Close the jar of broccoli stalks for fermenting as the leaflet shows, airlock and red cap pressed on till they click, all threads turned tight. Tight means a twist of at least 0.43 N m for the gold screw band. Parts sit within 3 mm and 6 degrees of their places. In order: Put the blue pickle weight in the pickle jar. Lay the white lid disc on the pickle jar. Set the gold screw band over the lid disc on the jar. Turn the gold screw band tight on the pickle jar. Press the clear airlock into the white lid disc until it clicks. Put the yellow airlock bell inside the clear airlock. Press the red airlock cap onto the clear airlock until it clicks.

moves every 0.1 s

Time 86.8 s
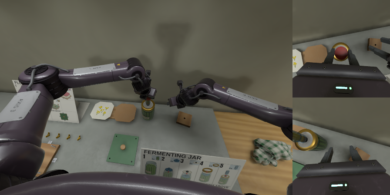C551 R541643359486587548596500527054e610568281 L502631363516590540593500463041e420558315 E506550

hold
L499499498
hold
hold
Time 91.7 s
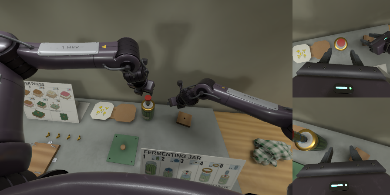C551 R541643359486586548596500527054e610568281 L497608352516590540593500463059e415534311 E506550

done
